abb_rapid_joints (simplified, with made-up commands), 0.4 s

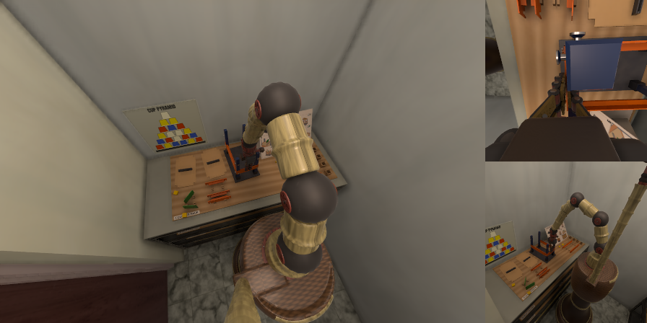R joints 0 24 37 97 1 23 -95, 535 4 144, 0 0 -100, 100 8 0, 2. Torso joints 397. Base. Camera 36 178 1054, 51 -14 -85, -26 -96 0
MoveAbsJ [0.0,23.9,36.8,96.5,0.8,22.6,-95.5], v10, fine, tool0;
g_MoveTo 1.7;
Set_torso [396.7];
Set_base [0.0,0.0,0.0];

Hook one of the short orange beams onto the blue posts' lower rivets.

MoveAbsJ [1.5,25.2,37.2,95.9,0.4,21.5,-96.7], v20, fine, tool0;
g_MoveTo 0.0;
Set_torso [395.9];
Set_base [0.0,0.1,0.0];
